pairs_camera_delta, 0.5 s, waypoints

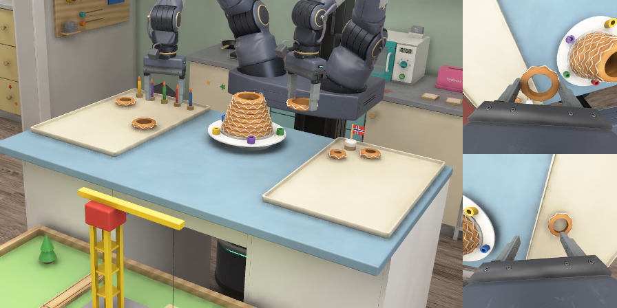R -190 -160 1925, -5 93 37, -98 -11 15, 83. L 184 -137 1762, -4 92 38, -56 -34 76, 76. Base. Camera 704, 5 -92 -39

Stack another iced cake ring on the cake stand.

R: position x=-61 y=+35 z=+23 rotation rx=+1.3 ry=+0.0 rz=+0.2 | L: position x=-94 y=-44 z=+61 rotation rx=+0.6 ry=-6.5 rz=-3.1 grip=-4 | base forward=+0 left=+0 turn_left=+0.0
